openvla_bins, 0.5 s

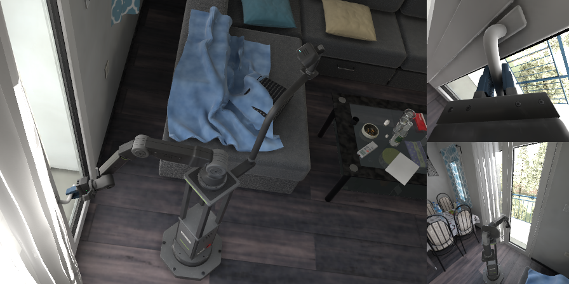R -663 240 1928, -95 30 -1, -25 -82 -52, 18. Camera 2531, 15 -56 -81

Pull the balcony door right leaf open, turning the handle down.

134 116 118 186 135 131 1
